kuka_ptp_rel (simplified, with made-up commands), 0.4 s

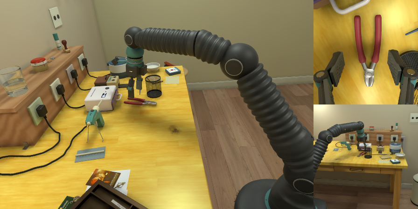R joints -6 31 59 2 83 -12, 717 78 61, 13 5 -99, 31 -95 0, 66. Torso joints 155. Camera 95 628 489, 58 -63 -52, -77 -64 -8

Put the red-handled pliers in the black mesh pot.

PTP_REL {A1 0.08, A2 1.22, A3 0.02, A4 0.02, A5 -1.21, A6 -0.04}
GRIP(63.0)
